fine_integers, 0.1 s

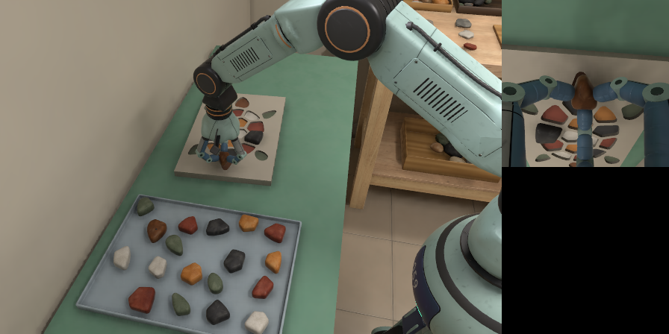R 547 -301 48, 2 -7 -100, 88 -47 5, 22, tips 0 -21 132, 16 9 132, -16 8 132. Base. Camera 382 474 765, 9 -72 -69, -99 -11 -1
54676,-30057,4821,26373,15794,-317,2231,0,-2124,13227,1581,873,13224,-1607,848,13204,0,0,0

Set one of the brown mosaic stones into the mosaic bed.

54290,-31028,4162,26530,15551,-331,741,0,-1789,13009,1082,573,12924,-1144,564,12950,2,-2,1
